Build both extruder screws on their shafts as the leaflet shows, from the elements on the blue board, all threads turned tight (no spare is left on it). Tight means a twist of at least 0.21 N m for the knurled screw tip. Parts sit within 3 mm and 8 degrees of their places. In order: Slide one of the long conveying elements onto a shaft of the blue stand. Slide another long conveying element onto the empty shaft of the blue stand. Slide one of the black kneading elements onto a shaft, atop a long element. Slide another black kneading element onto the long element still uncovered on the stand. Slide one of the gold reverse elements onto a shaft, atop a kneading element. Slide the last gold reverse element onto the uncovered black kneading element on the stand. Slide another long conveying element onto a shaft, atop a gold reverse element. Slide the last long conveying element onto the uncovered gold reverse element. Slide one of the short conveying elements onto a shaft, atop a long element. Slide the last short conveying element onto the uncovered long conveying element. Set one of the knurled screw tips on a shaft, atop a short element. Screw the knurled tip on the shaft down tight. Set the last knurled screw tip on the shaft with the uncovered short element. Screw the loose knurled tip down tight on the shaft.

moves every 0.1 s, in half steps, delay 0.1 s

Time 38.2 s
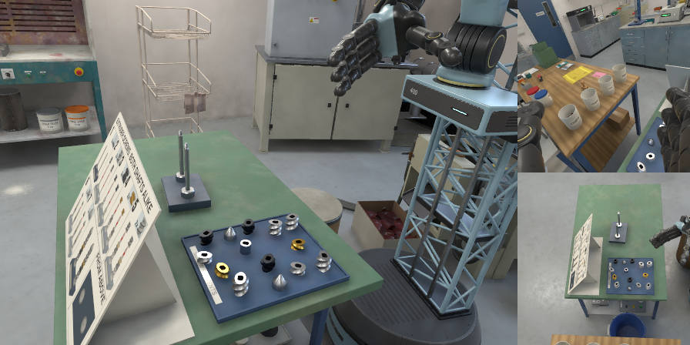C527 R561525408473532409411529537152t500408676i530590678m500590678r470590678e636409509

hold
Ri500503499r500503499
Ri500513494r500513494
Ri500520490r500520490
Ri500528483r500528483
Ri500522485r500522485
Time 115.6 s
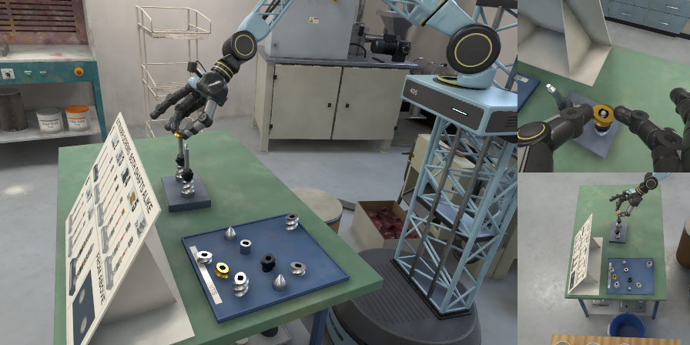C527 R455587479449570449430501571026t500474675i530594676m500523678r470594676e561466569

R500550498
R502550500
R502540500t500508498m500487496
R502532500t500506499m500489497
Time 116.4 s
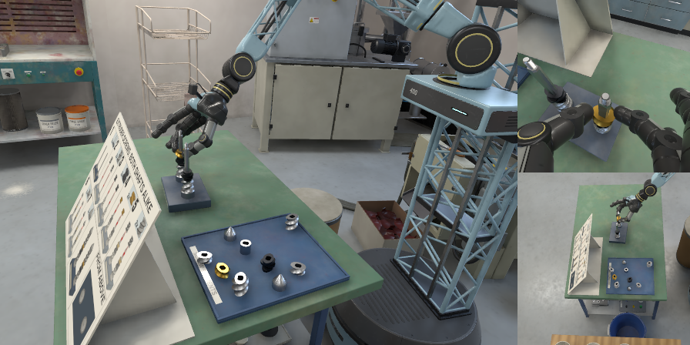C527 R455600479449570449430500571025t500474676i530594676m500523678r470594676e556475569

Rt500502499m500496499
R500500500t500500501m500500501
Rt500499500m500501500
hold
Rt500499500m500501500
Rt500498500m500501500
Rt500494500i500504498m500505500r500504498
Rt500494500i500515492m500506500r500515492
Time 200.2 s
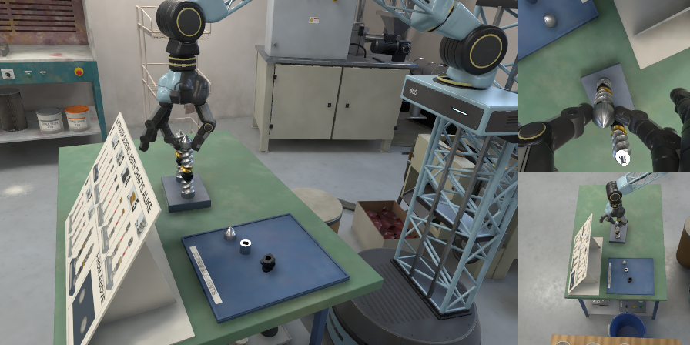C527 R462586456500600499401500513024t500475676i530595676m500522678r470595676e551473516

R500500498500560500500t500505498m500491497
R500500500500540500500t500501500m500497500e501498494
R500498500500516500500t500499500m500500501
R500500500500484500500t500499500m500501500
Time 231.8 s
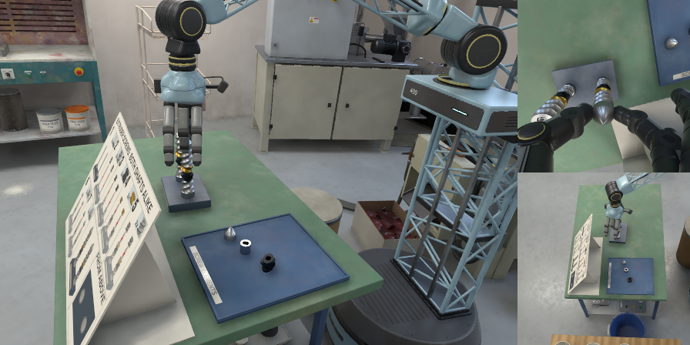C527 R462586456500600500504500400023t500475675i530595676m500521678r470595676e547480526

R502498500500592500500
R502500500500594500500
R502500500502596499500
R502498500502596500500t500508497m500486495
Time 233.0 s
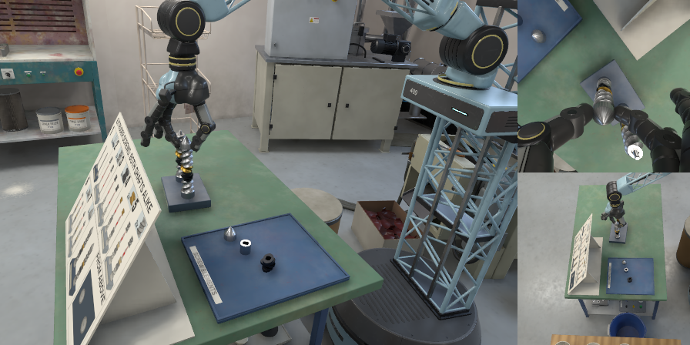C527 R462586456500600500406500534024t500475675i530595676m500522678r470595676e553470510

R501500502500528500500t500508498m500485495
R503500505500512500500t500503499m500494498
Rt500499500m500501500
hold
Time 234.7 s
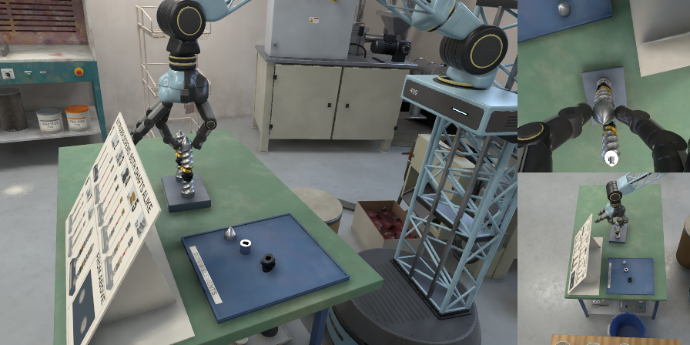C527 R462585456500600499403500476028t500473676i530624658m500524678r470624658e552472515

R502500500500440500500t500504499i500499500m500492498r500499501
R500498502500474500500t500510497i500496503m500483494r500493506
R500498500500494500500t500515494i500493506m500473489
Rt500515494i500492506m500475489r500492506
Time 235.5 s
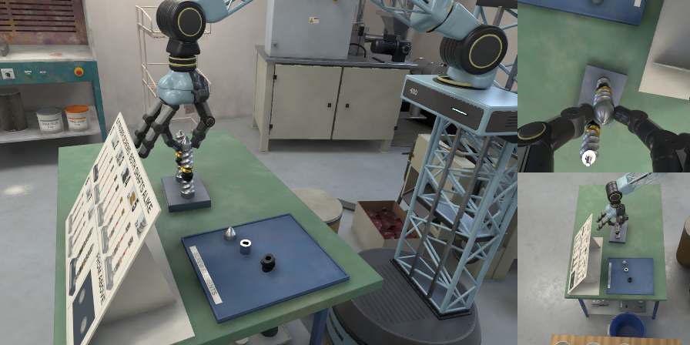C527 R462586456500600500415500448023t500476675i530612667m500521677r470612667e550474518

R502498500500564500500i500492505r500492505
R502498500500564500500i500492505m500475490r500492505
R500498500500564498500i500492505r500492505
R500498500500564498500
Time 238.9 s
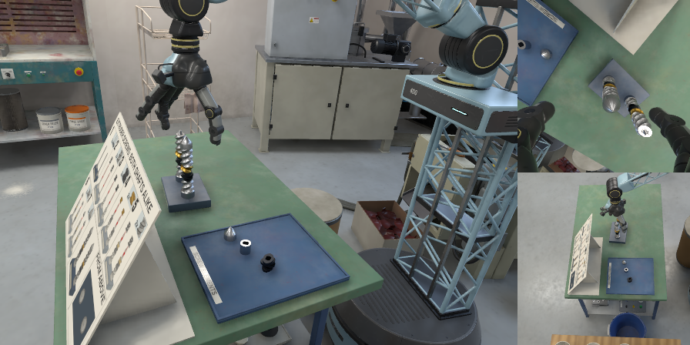C527 R466575452500600499412500548125t500423676i530624657m500571678r470621660e558463508

R550486438500488498500t500507500m500488500
R549508440500488498500t500508500m500488500e511492480
R547532443500488500500t500508500m500489500
R543548449500488500500t500509500m500489500
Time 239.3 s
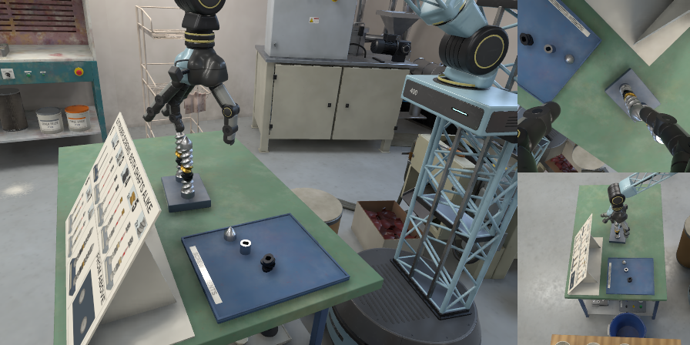C527 R476572440500600500409500541104t500430676i530624657m500558678r470621660e562459503

R540558454500488500500t500509500m500489495
R535566459500488500500t500509500m500488490
R531568464498488500500t500510500m500489485
R528570468498488500500t500510500m500490487
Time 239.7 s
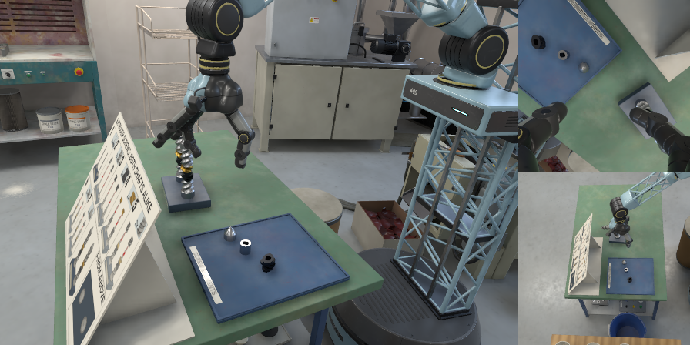C527 R484583431500600500406500533080t500440676i530624657m500543673r470621660e562462498

R528572468500488500500t500509499m500491492
R526572469500488500500t500509495m500496497e486534480
R523568473500488500500t500510490m500497499
R520562478500490500500t500511485
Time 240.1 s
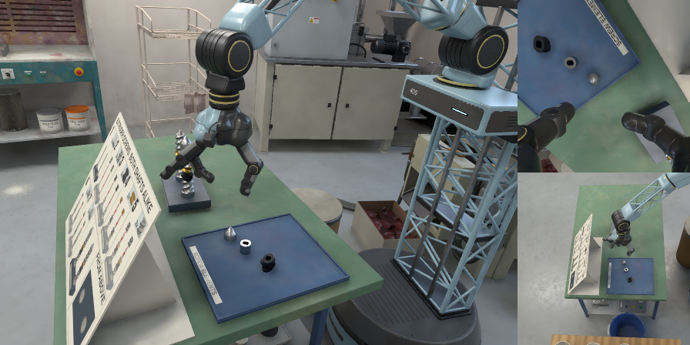C527 R489598424500600500403500525058t500451675i530624657m500531661r470621660e559468493

R517556479498492501500t500511486
R514548485498494501500t500509492
R508540494500494500500t500500503i500498501m500495498r500503497
R503530497t500495505i500500499m500499500r500504496
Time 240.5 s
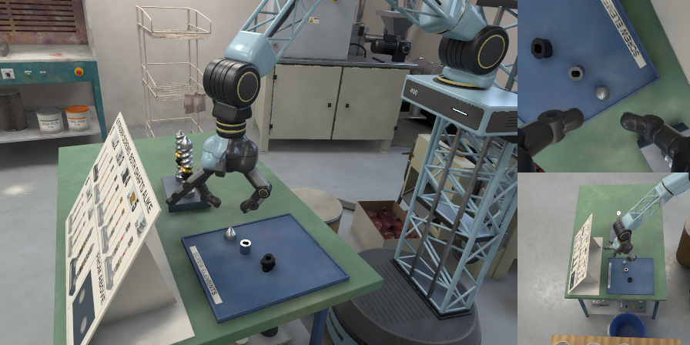C527 R493610420500600499402500519042t500465659i530624657m500530660r470621660e557474489

R501520496t500498498i500501499
Rt500503496m500502501
R501502502t500505496
Rt500500499m500500499r500504496
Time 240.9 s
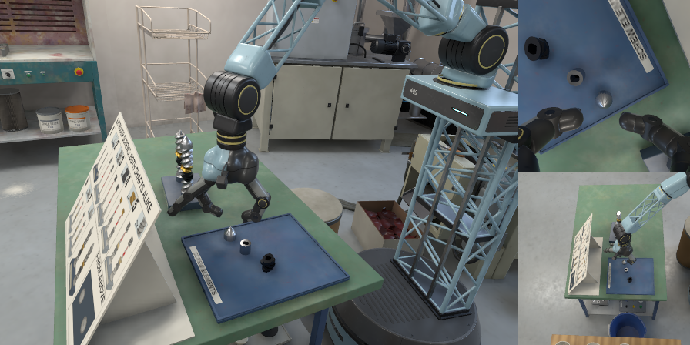C527 R493614419501600500401501517042t500464659i530625656m500529660r470620661e556477488

Rt500501499i500497503m500495498r500503498
R500502500t500502499i500500501m500501500r500505496
R500516502
R500532502500500502500t500502500m500503501
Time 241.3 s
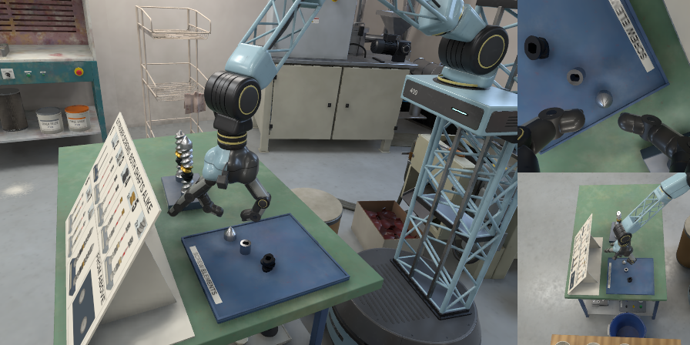C527 R494614419500600500401500517038t500466658i530624658m500527659r470622659e556477488

R500544502
R502548500i500501499
R500544500e486532497
R500538500
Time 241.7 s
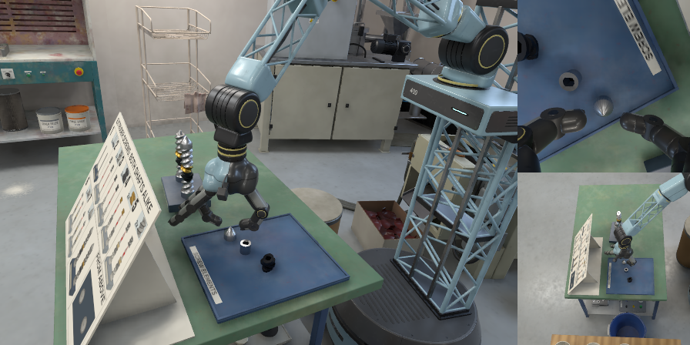C527 R493622419500600500401500517039t500467658i530624658m500530660r470623658e555481486

R500528502
R502522500
R500512500
hold
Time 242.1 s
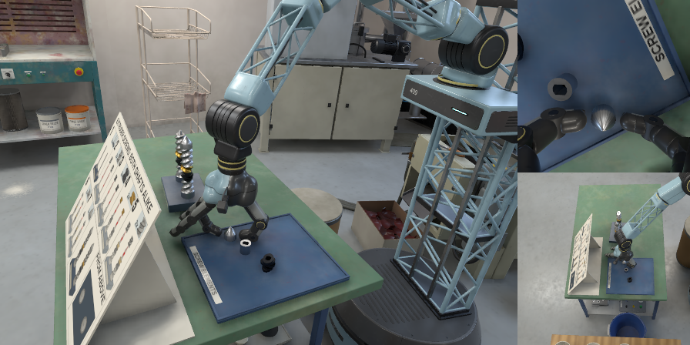C527 R493629420500600500401500517039t500467658i530623658m500530659r470623658e553486486

hold
R500502500t500504500m500497501
R500500500t500505500m500496501
Rt500505500
Rt500504500m500495500
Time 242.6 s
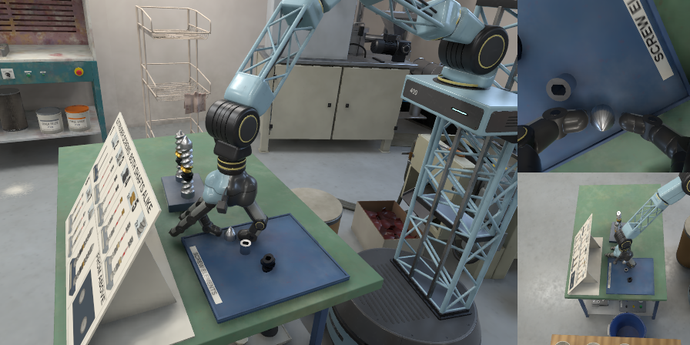C527 R493629420500600500401500517035t500470658i530623658m500528660r470623658e553486486

Rt500503500m500495500
Rt500503500m500495500
Rt500503500
Rt500499500m500499500
Rt500500499i500500499m500497499r500500499
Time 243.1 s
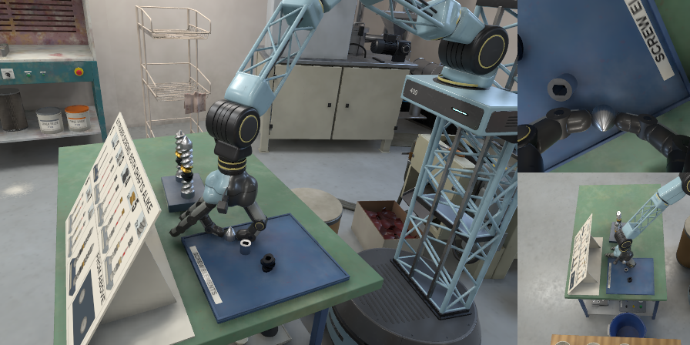C527 R493628420500600500401500517027t500473658i530623658m500524660r470623658e553486486

Rt500502498i500497503m500494497r500497503
Rt500503498i500493506m500493497r500493506
Ri500492506r500492506
Rt500504499i500491507m500493498r500491507
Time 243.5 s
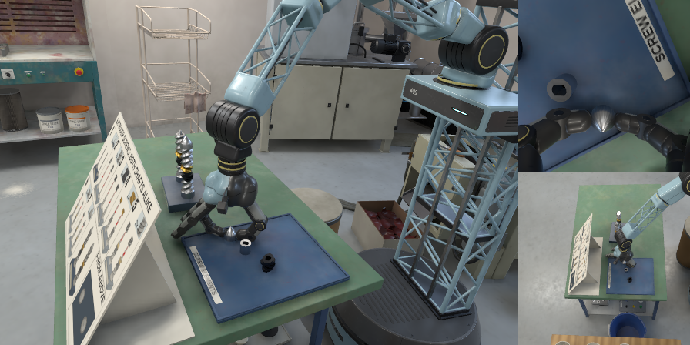C527 R493629420500600500401500517025t500473657i530618663m500522659r470618663e553486486

R500490500i500492506r500493505
R502474500t500505499i500492506r500493505
R502450500500496500500m500493497r500496503
R502426500500492500500
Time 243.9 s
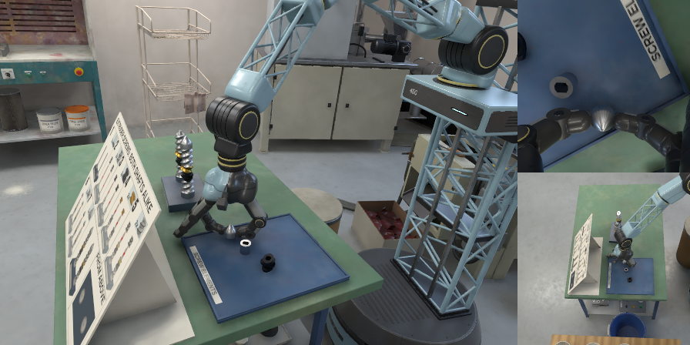C527 R493626420499600500401499517025t500474657i530611668m500522660r470609670e554484486

R498408500500484498500
R498396500500478498500m500493497
R498392500500474498500t500504499e517448533
R500388500500474500500m500494498e517448533
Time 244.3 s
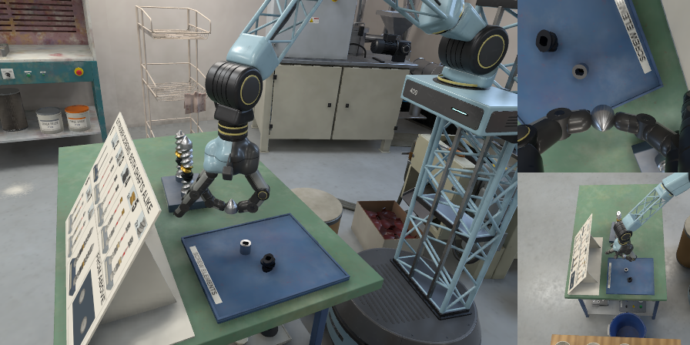C527 R493607419499600500400499505025t500474658i530609670m500522660r470608670e557474490

R500390502500474500500
R500390500500472498500
R498392501500472498500t500503499
R494392507500472498500m500494498r500501499
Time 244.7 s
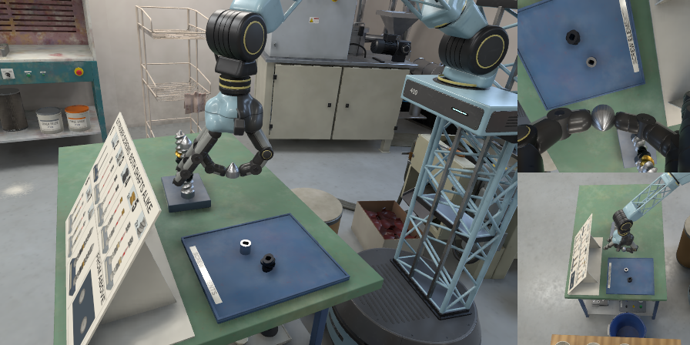C527 R494584420499600500401499486025t500474658i530609670m500522660r470608670e562463496

R488394518500474498500i500501499m500495498r500502498
R479396528500474498500i500502498r500503498e510472535
R467410543500474500500t500502499i500503498r500506496e504480544
R455426559500474500500i500506496r500507495
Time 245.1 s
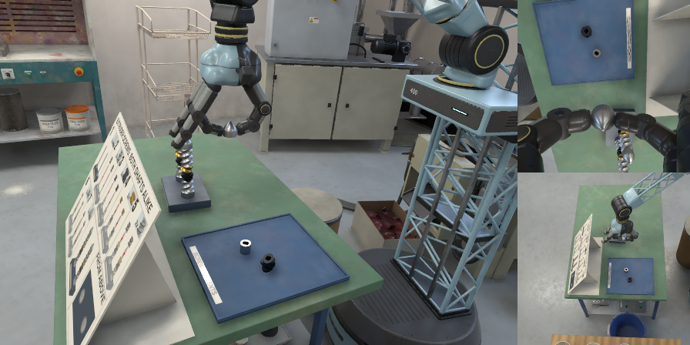C527 R491563424500600499406499467025t500474658i530606671m500522660r470606671e565455502

R446444571500474498500r500505496
R438460578500474498500i500505497
R435480583500474498500r500504497
R434492587500474500500
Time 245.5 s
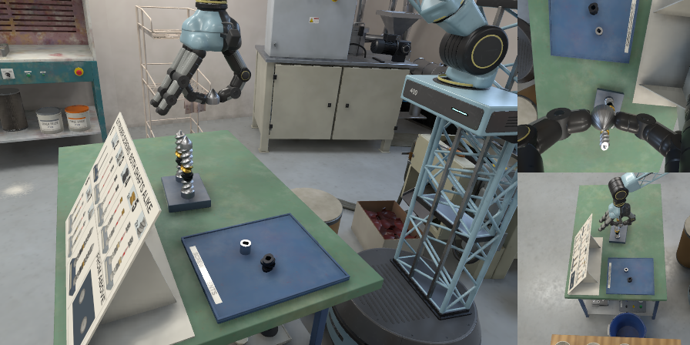C527 R479553438500600500413500450025t500474658i530612667m500522660r470608670e564454511

R434498587500472500500
R434500587500472500500e473530543
R434500587500474500500e473534543
R434504587500474500500e474538539
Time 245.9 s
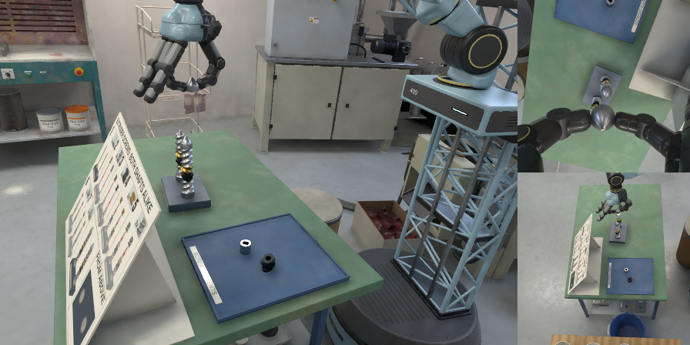C527 R465552456500600499425500434025t500474658i530612667m500522660r470609669e559459520

R434510585501474502500e474540533
R437520583501474502500
R440536576500474500500
R446556569500474500500
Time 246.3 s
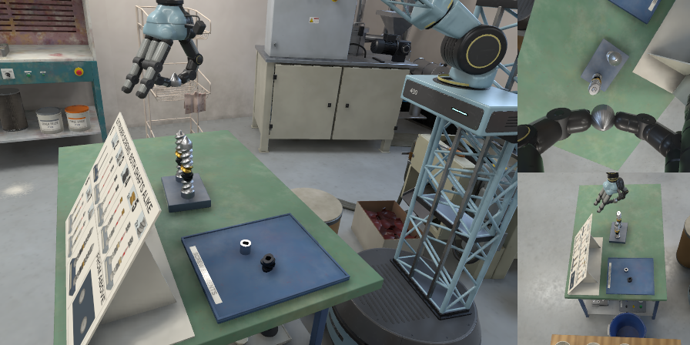C527 R452555473500600500438500421025t500474658i530612667m500522660r470610669e553467527

R464578549500474500500
R484592525501474502500
R499592506501476502500
R507582496500480502500
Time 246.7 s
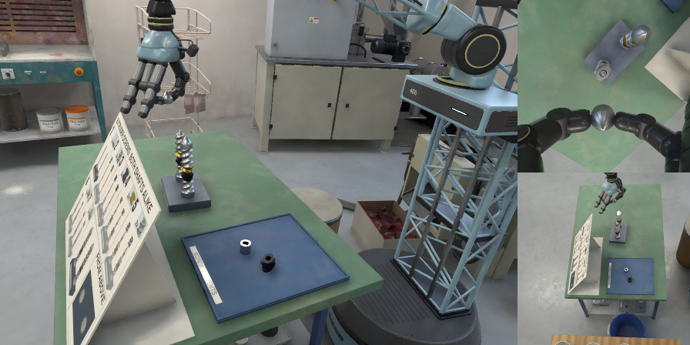C527 R445571482500600500454500411025t500474658i530612667m500522660r470610669e548478531

R512564495500484502500e492518515
R514542495
R514522495500496500500
R507508498
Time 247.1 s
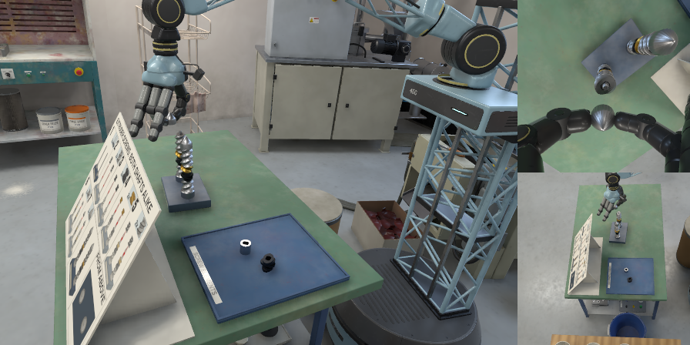C527 R447583480500600500463500407025t500474658i530612667m500522660r470610669e546483533

hold
hold
hold
R514498493
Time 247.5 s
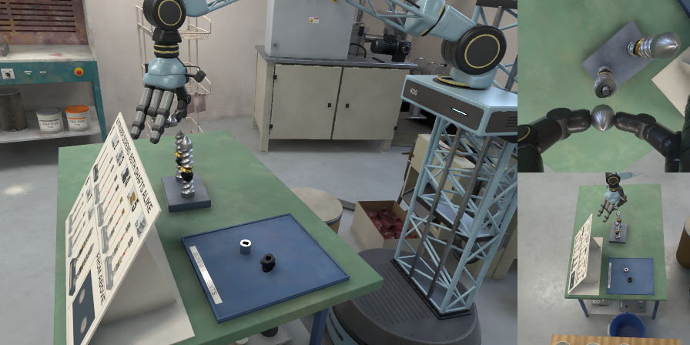C527 R448584480500600500463500407025t500474658i530612667m500522660r470610669e546483533

R528498488
R530498485
R523500489
R514506493
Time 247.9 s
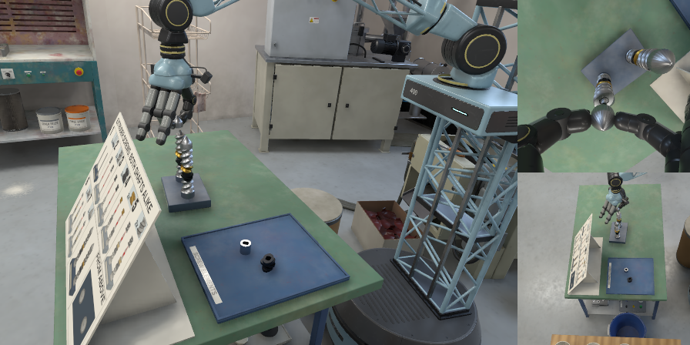C527 R453584478500600500463500407025t500474658i530612667m500522660r470610669e547479533

R509510496
R502510499
R500510498
R500510500
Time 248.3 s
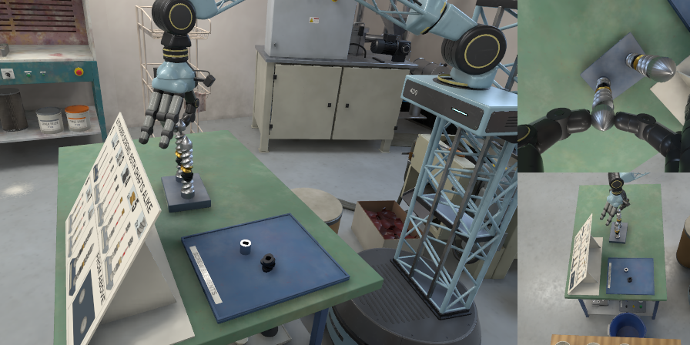C527 R454586477500600500463500407025t500474658i530612667m500522660r470610669e548478534

R502508500
R502508500
R500508500500502500500
R500506500500506500500
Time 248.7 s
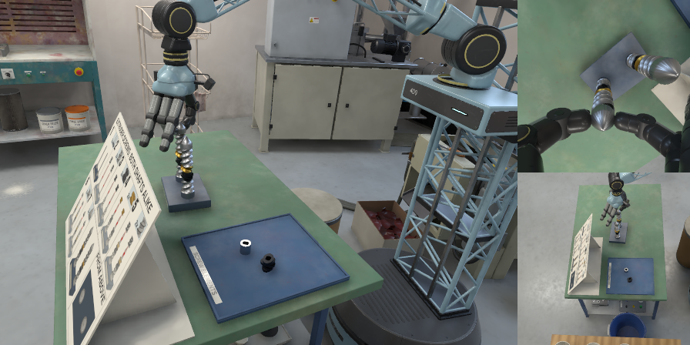C527 R454588477500600500463500407025t500474658i530612667m500522660r470610669e547479534

R502502500500514500500m500495497
R501502502500532500500t500503499i500499500m500494497r500503498
R501502502500550500500i500498501m500493497r500501499
R502500500500572500500t500504499i500498501m500492497r500499500e505488487
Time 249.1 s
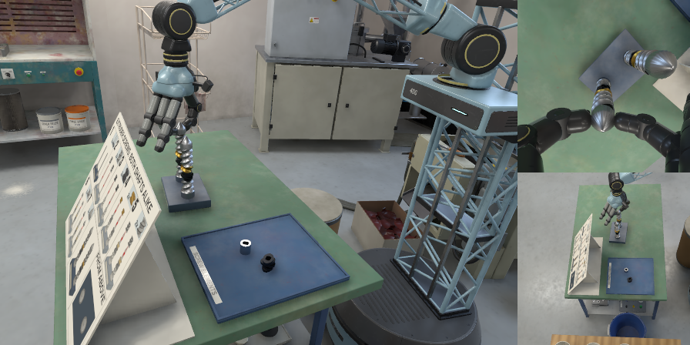C527 R454588477500600500449500414025t500474658i530610669m500522659r470610669e547479533

R502500500502588500500i500501500r500498501
R502500500502596500500r500495503
R500500500500596500500i500503498m500491497r500493504
R500502500500596500500i500499500e506488477
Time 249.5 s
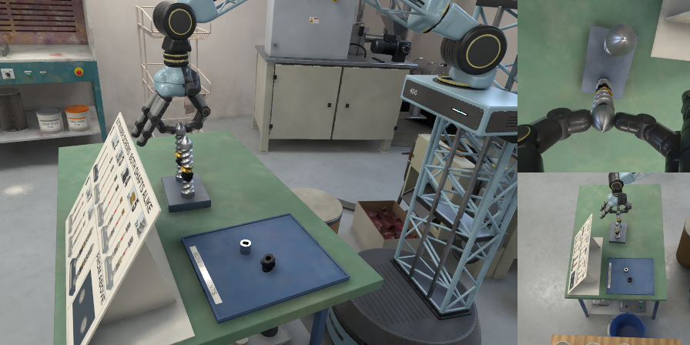C527 R454588477500600500409500459024t500474658i530608670m500522659r470607671e549476528

R500500500500596500500
R500500500502596500500i500497502m500493497r500496502
R500500500502594500500t500503499i500495503r500496502
R500502498500594500500m500494497r500496502e507492473
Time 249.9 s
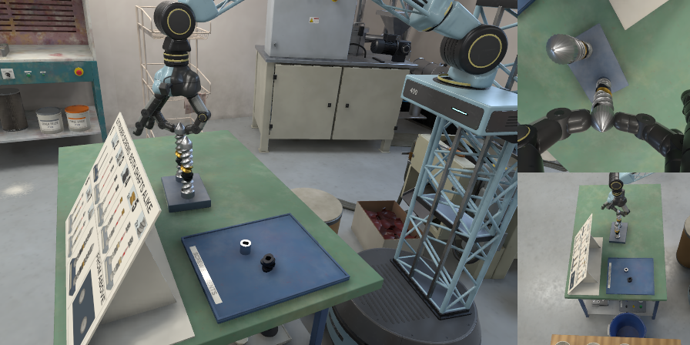C527 R454588478500600500403500526024t500474658i530606671m500521659r470601674e550473523

R500502500500596500500i500498501r500497501
R500500500500596500500i500499500m500495498
R499500498502596500500m500494498r500498501
R499500498502596500500t500504499i500498501r500498501e507494471
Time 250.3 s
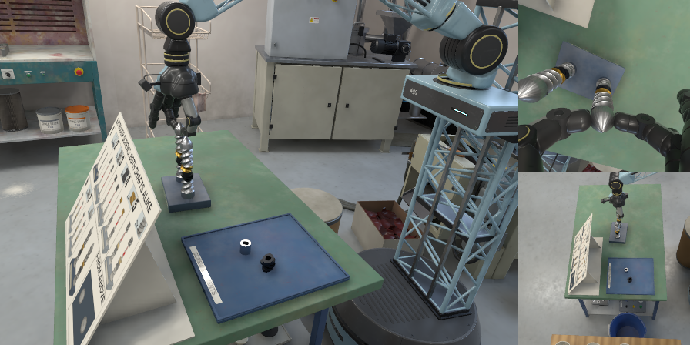C527 R454588478500600499441501581025t500473658i530602673m500521659r470597675e552471517

R498500500502596500500i500496502
R498500500500594500500
R498500500502594500500r500499500
R498500500502596500500i500498501
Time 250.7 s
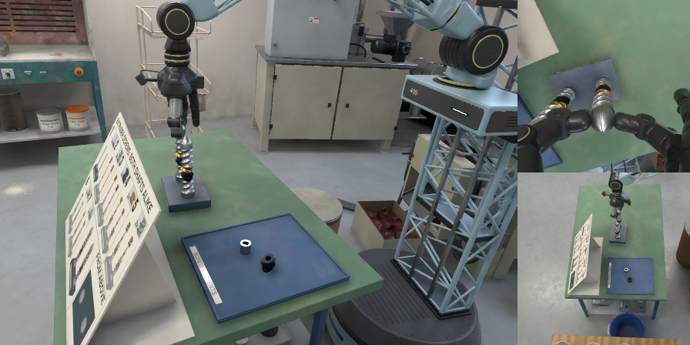C527 R455588477500600499504501600025t500474658i530598675m500521659r470595676e554470511

R498500500502598500500t500503499m500494498
R498500501500594500500i500499500m500494498r500501499e505502472
R496500501500564500500r500502499
R496500501500528500500i500501499r500503499
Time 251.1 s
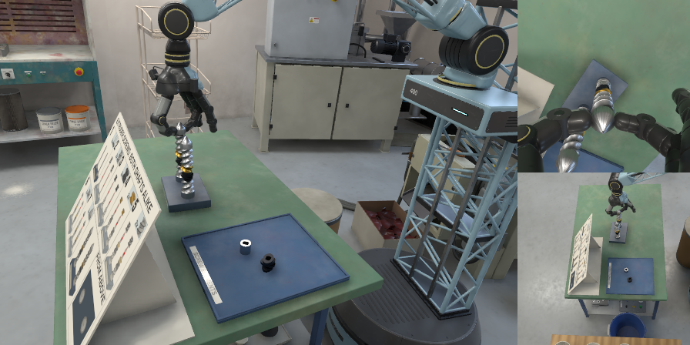C527 R455588477500600499565501576025t500474658i530597676m500522660r470595676e556469504

Ri500502499r500503499
Ri500502499r500503499
Ri500502499
Rt500501501i500503499m500496500r500502499
Rt500489512i500508495m500510511r500508496
Rt500464521i500516490m500536520r500516490
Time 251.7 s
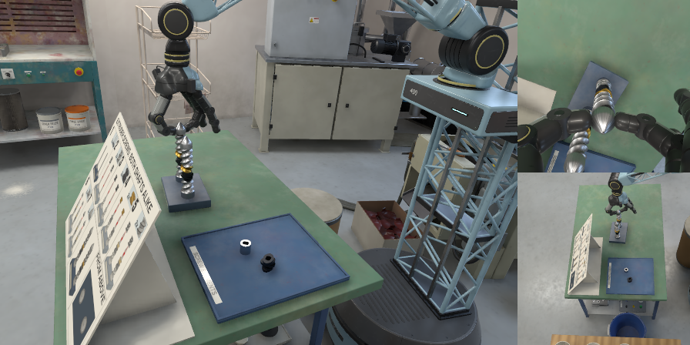C527 R454588477499600500570501572025t500474658i530599674m500522660r470599674e556469503

Rt500446518i500518488m500559517r500516490
Rt500446507i500519487m500556507r500516489
Rm500534498r500512490
Rm500514497
